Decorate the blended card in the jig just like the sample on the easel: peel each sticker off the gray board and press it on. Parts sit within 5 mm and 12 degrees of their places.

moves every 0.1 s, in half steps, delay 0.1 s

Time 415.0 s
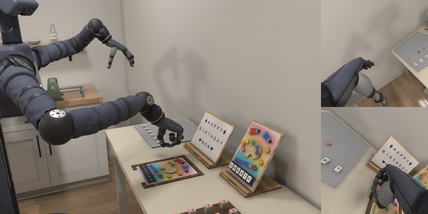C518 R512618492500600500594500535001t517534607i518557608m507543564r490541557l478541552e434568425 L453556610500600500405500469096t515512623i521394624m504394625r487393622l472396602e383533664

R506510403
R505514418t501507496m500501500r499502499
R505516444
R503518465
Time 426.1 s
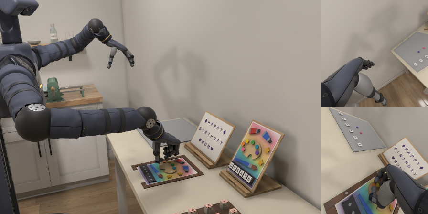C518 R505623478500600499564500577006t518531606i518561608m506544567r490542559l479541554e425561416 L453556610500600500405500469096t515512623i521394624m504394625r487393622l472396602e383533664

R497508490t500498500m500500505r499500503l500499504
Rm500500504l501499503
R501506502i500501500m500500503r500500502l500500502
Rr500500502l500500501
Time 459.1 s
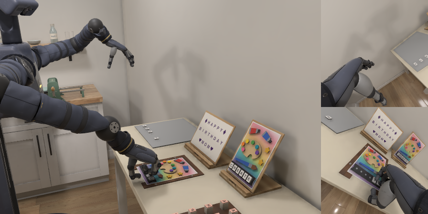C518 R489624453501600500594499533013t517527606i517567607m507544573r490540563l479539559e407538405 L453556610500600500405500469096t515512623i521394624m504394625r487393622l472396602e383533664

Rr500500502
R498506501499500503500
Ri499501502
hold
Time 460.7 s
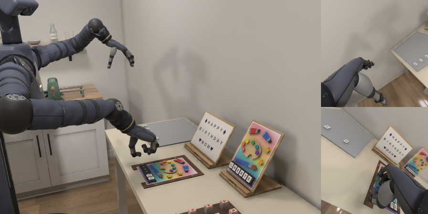C518 R487619484499600500594500534010t517529607i517565608m506544574r490540566l479539560e416553410 L453556610500600500405500469096t515512623i521394624m504394625r487393622l472396602e383533664

R492496610
R490498611
R490498611
R492500610500498500500
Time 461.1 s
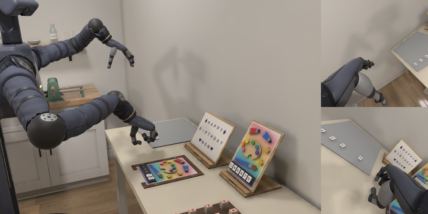C518 R485618507499600500594501534010t517529607i517565608m506544574r490540566l479539560e429570422 L453556610500600500405500469096t515512623i521394624m504394625r487393622l472396602e383534664

R492502610
R492502610e549544598
R492502610e544534601
R492502610e538530603
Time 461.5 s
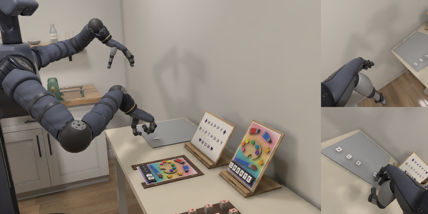C518 R484619531499600500594501535010t517529607i517565608m506544574r490540566l479539560e441582441 L453556610500600500405500469096t515512623i521394624m504394625r487393622l472396602e383533664

R490506611e530526606
R490506611
R491508606500498500500
R491510595
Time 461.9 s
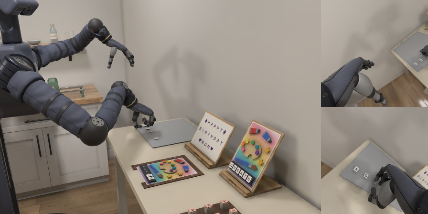C518 R483620555499600500594501535010t517529607i517565608m506544574r490540566l479539560e448587464 L453556610500600500405500469096t515512623i521394624m504394625r487393622l472396602e383533664

R493510580
R495512556
R499514534
R499518515
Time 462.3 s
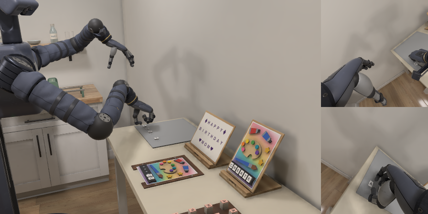C518 R482622570499600499593501536010t517529607i517565608m506544574r490540566l479539560e449589481 L453556610500600500405500469096t515512623i521394624m504394625r487393622l472396602e383533664

R499520504
R500514500
hold
hold
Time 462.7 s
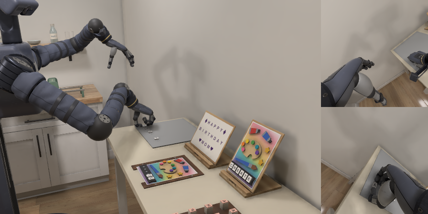C518 R482626571499600500593501536010t517529607i517565608m506544574r490540566l479539560e448591483 L453556610500600500405500469096t515512623i521394624m504394625r487393622l472396602e383533664

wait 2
R500500500499498498500t500505500i500495500
R500498500501498497500
hold
Rt501499500i501495500
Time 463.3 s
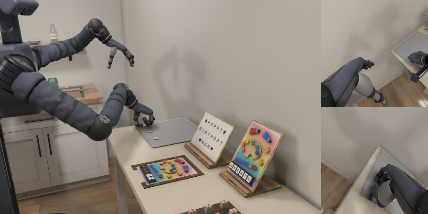C518 R482625571500600500593500537005t517532607i518562608m506544574r490540566l479539560e448591482 L453556610500600500405500469096t515512623i521394624m504394625r487393622l472396602e383533664

Rt500499499i500498499
Rt501501498i501496498m500500498r500500498l500500498
R500492500t501505497i501496497m500500497r500500497l501500497
R499484498m500500497e510488499
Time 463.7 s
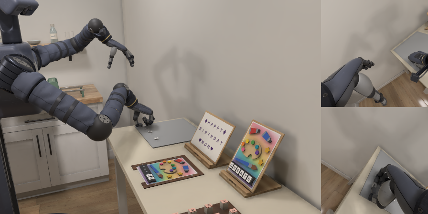C518 R482625571500600500593500537005t518531606i518560608m506544573r490540565l479539559e448591482 L453556610500600500405500469096t515512623i521394624m504394625r487393622l472396602e383533664

R502478487t500507497i501493497m500500497r500500497l501501497
R503480470m500500497r500500497
R504482448m500500497l500500498
R506486429m500500497r500500497l500500498
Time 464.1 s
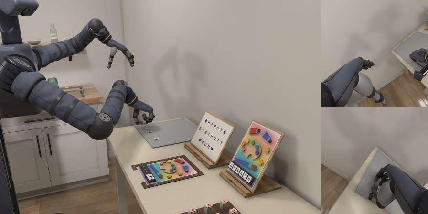C518 R482621567500600500593499537005t518532607i518560608m506544569r490540561l479540555e450589479 L453556610500600500405500469096t515512623i521394624m504394625r487393622l472396602e383533664

R509488411500502500500
R509490400m500500497r500501497l500501498
R510492396e482478401
R510494396m500500497l500501498e478472400
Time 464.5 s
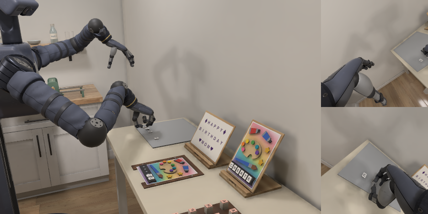C518 R484619548501600501593499536005t518532607i518560608m506544566r491541558l479540553e448588462 L453556610500600500405500469096t515512623i521394624m504394625r487393622l472396602e383533664

R512496395m500501498r499501498e470470402
R510498396498502501500e464466404
R510496396
R510498396
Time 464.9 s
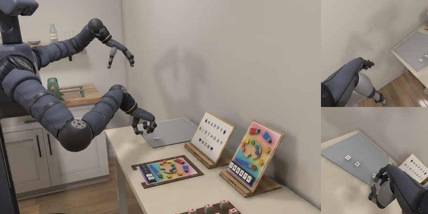C518 R485618525501600500594499535005t518532607i518560608m506545564r490542556l478541552e441581441 L453556610500600500405500469096t515512623i521394624m504394625r487393622l472396602e383533664

R510500396m500500499r500502499l500501499
R510500396501502502500
R511500398
R513502397
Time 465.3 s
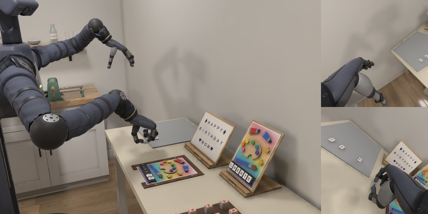C518 R487618503500600500594500534005t518532607i518560608m506545563r490543555l478542551e430571423 L453556610500600500405500469096t515512623i521394624m504394625r487393622l472396602e383533664

R510504396
R510504396
R510506396500502500500
R511506398
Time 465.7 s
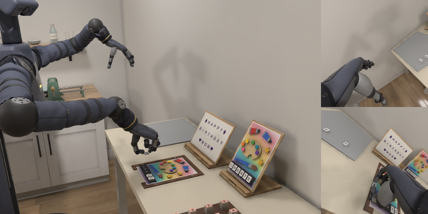C518 R489618480500600500594500534005t518532607i518560608m506545563r490543555l478542551e418556411 L453556610500600500405500469096t515512623i521394624m504394625r487393622l472396602e383533664

R510508408
R507512424
R505514446
R503514465
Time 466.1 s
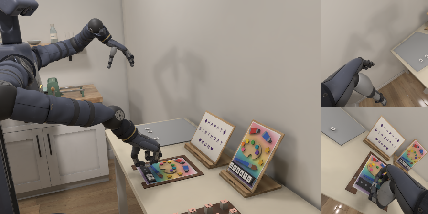C518 R491620462500600500594500533005t518532607i518560608m506545563r490543555l478542551e411544406 L453556610500600500405500469096t515512623i521394624m504394625r487393622l472396602e383533664

R501516483
R499518496
R500514500
R501508502
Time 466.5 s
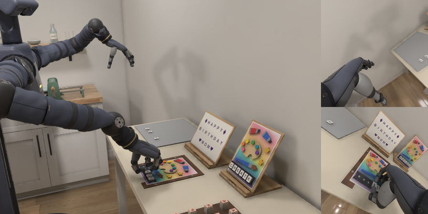C518 R491624459500600500594500533005t518532607i518560608m506545563r490543555l478542551e410543406 L453556610500600500405500469096t515512623i521394624m504394625r487393622l472396602e383533664

hold
hold
R500500500
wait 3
Rt500503498i501496498
Rt501500500i500499500
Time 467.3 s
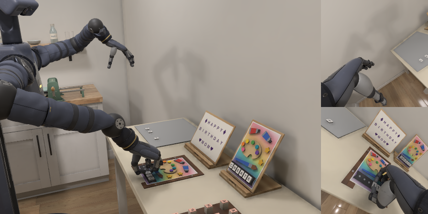C518 R491625459500600500594500533005t518532607i518560608m506545563r490543555l478542551e410543406 L453556610500600500405500469096t515512623i521394624m504394625r487393622l472396602e383533664

R500496500t500498500i500502500
R497490499t500497500i500503500
R486490490t499495500i499506500m500500501
R475494483i499506500m500499505r500499502l500499501
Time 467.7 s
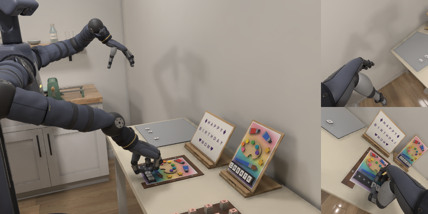C518 R491623459500600500594500533009t518530607i518562608m506545563r490543555l478542551e410543406 L453556610500600500405500469096t515512623i521394624m504394625r487393622l472396602e383533664

R480502483m500499506r500498506l501498505
R492508494m500500506r500498505l500498504
Rm500500506r500498507l501498506
R500504500m500500505
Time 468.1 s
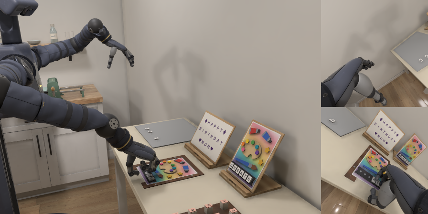C518 R488624456500600500594500533014t518527607i517568608m506544569r490541560l478540555e408538405 L453556610500600500405500469096t515512623i521394624m504394625r487393622l472396602e383533664

R500502500m500500504r500499505l501500504
R498504501m500500502r500500502l500500502
R500506500i500499500
R500508500l500500501
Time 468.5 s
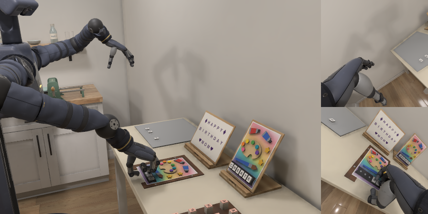C518 R488624456500600500594500533014t518526607i517567608m506544574r490540566l479539559e408539405 L453556610500600500405500469096t515512623i521394624m504394625r487393622l472396602e383533664

Rr500500501
hold
hold
R496496499t500502499i500499500
R496486501t500504498i500497499m500500499r500500498l500500498
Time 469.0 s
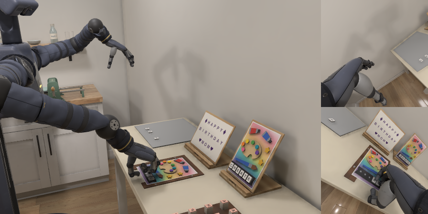C518 R488624457500600500594499533013t518526607i517566607m506544574r490540566l478539560e408539405 L453556610500600500405500469096t515512623i521394624m504394625r487393622l472396602e383533664

R501480515t500507498i501495498m500500497r500500497l501500497
R502480531t500506498i501495498r500500497
R500484557t500499501i500501501m500500502r500500501l500500501
R500486578m500500502l500500502
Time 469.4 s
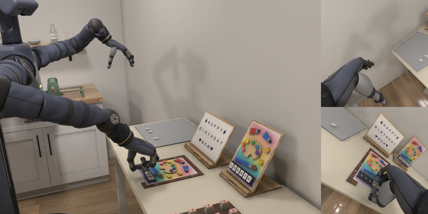C518 R488621461500600500594500533005t518533605i518562605m506543571r490540564l479539557e408539406 L453556610500600500405500469096t515512623i521394624m504394625r487393622l472396602e383533664

R501490594i499503502m500500502
R501492605m500500501
R501494611e557580538
R501494611499498498500
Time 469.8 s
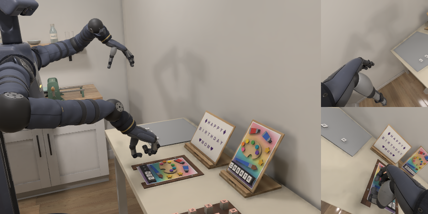C518 R488619482500600500594500533010t517529606i517565608m506543574r490540566l479539559e416552409 L453556610500600500405500469096t515512623i521394624m504394625r487393622l472396602e383533664

R501496611
R499500612
R501500611
R501502611
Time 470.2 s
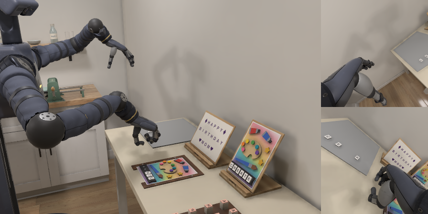C518 R488618505501600500594500534010t517529606i517565608m506543574r490540566l479539559e429569421 L453556610500600500405500469096t515512623i521394624m504394625r487393622l472396602e383533664

R501502611500498500500
R501504611
R500506609e545534599
R499508608
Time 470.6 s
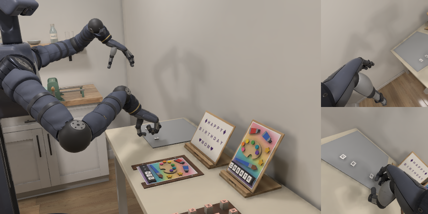C518 R489619529500600500594500535010t517529606i517565608m506543574r490540566l479539559e441582441 L453556610500600500405500469096t515512623i521394624m504394625r487393622l472396602e383533664

R500510597
R499512580500498500500
R499514555
R499516534
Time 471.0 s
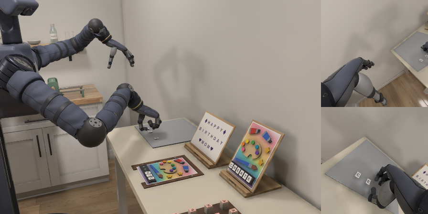C518 R489621548500600499593500536010t517529606i517565608m506543574r490540566l479539559e447587460 L453556610500600500405500469096t515512623i521394624m504394625r487393622l472396602e383533664

R499518517
R499520504
R500514500
hold
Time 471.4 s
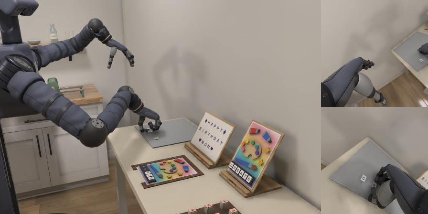C518 R489625552500600499593500536010t517529606i517565608m506543574r490540566l479539559e447589465 L453556610500600500405500469096t515512623i521394624m504394625r487393622l472396602e383533664

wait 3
Rt500505500i501495500
hold
Ri501495500
Rt500498500i500495500
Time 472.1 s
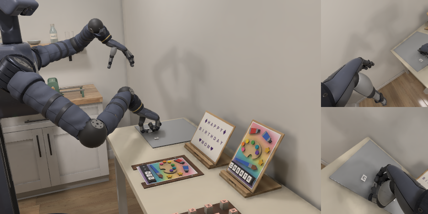C518 R489625552500600500593500536006t517532606i518562608m506543574r490540566l479539559e447589465 L453556610500600500405500469096t515512623i521394624m504394625r487393622l472396602e383533664

Rt500499499i500498499
Rt500502498i500496498m500500498r500501498l500500498
Rt501506497i501496497m500500497r500500497
Rm500500497l501500497
